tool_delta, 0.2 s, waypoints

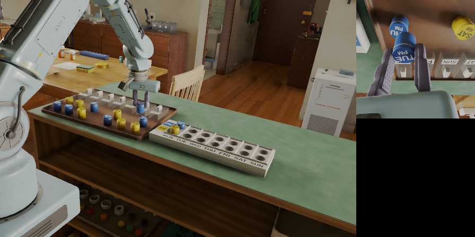R -117 378 1000, 0 100 1, -98 0 18, 29. Base. Camera 469, 3 39 92, 100 -8 0

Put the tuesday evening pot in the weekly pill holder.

R508450498500500508496
